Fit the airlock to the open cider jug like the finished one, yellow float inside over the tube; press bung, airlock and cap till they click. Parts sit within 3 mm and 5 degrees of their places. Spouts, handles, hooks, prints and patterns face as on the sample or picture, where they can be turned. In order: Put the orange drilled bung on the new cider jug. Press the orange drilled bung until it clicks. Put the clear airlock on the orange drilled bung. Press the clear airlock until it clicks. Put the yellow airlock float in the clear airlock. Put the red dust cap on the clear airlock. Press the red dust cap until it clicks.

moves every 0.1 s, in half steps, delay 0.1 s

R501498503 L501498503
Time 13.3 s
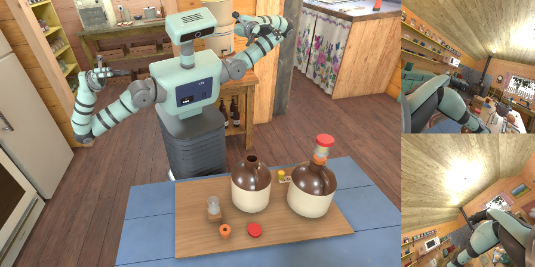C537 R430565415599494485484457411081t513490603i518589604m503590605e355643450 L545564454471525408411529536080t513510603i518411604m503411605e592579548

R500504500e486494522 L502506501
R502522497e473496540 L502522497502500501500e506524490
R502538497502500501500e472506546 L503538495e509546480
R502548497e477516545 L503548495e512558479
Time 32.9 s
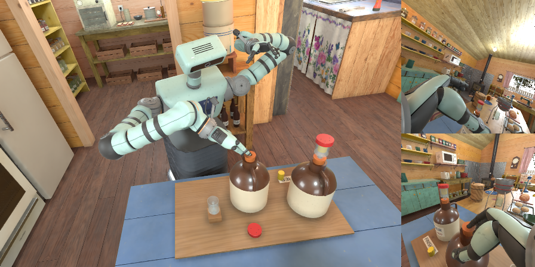C537 R519622382561574529544498410033t513506604i511567605m505536562e412619395 L546579454471525408411529535080t513510603i518411604m503411605e595599542

R464462491503504499500i496501499
R443490475503510495500i500506500
R429522463502518492500i501507500
R425542458503524490500i502505500
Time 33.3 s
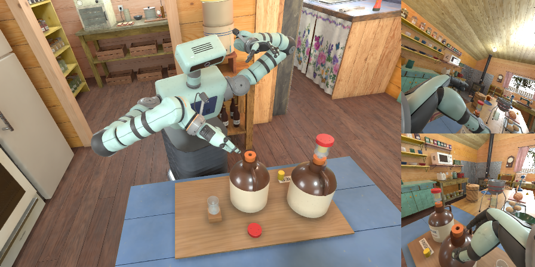C537 R510618379565572526539499408034t513506604i511569605m505536562e406617397 L546579455471525407411529535080t513510603i518411604m503411605e595599542

R428552460504528489500t500501500i502502500
R432558462503530486500
R437560465503530486500
R441562465502528488500
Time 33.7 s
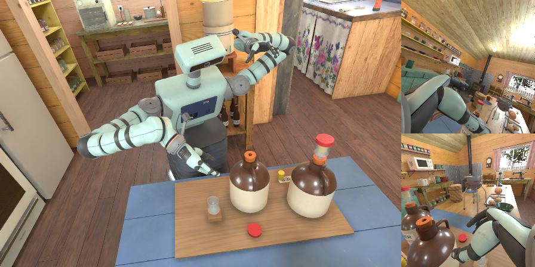C537 R495629369576564513518498402035t513507604i513572605m505536562e390623403 L545579454471525408411529536080t513510603i518411604m503411605e595599542

R444562465501526489500
R453558469502520492500
R463550475503516495500
R477540483502514496500
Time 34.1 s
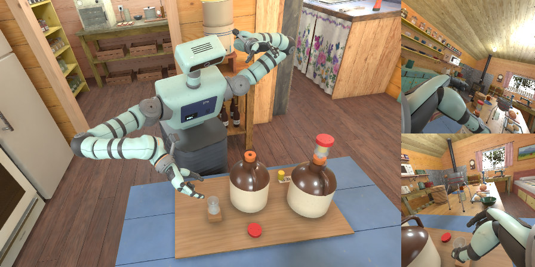C537 R484642361582558500501499400035t513507604i513572605m505536562e379627410 L545579454471525408411529536080t513510603i518411604m503411605e595599542

R490530490499510497500
R497516496
R500504500
hold
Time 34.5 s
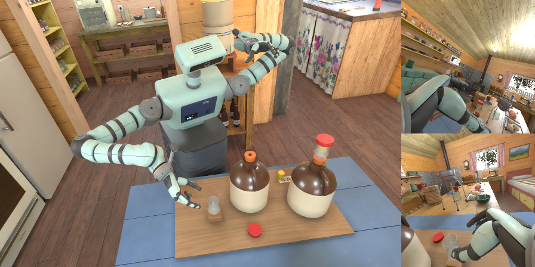C537 R482648359583556496495500400035t513507604i513572605m505536562e377630411 L545579454471525408411529535080t513510603i518411604m503411605e595599542

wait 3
R502498501
hold
hold
R501500503t500501500
R512508502t500503500i500498500
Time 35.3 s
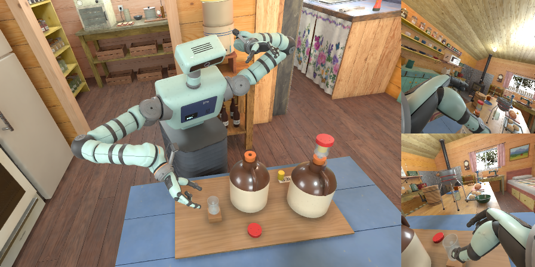C537 R482648359582556496495500400035t513507604i513572605m505536562e378630410 L545579454471525408411529535080t513510603i518411604m503411605e595599542

R527516501t500507500i500494500m500500498
R532518500t500502500i500499500m500501500
R530518500t500499500m500500501
R524516502i500502500m500500501
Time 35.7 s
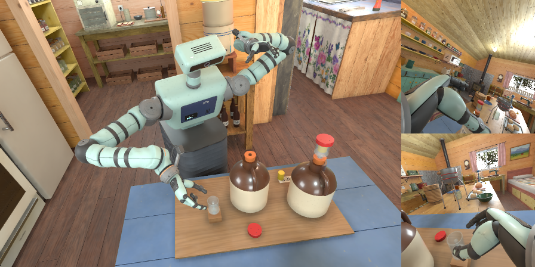C537 R487651359582556496495500400028t513511604i513568605m505537561e381634407 L545579454471525408411529535080t513510603i518411604m503411605e595599542

R520510502t500500501i500499500
R515506502t500505500i500494500m500500499
R509504500t500501500i500498500m499500500
R504502502m500500501
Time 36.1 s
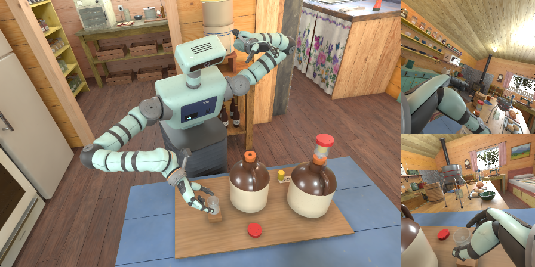C537 R492654358582557496495499400030t513510605i513568606m505537562e385638405 L545579454471525408411529535080t513510603i518411604m503411605e595599542

Rm500500501
hold
Rt500503500i500497500
Rt500505500i500495500
Rt500505500i500495500
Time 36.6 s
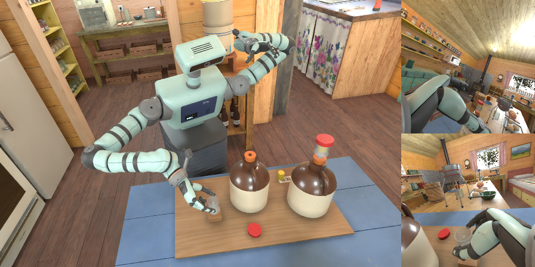C537 R492655358582556496495500400029t513511604i513567605m505537563e386638404 L545579454471525408411529535080t513510603i518411604m503411605e595599542

Rt500505500i500495500
Rt500504500i500494500
Rt500504500
Rt500502499i500497499m500500499
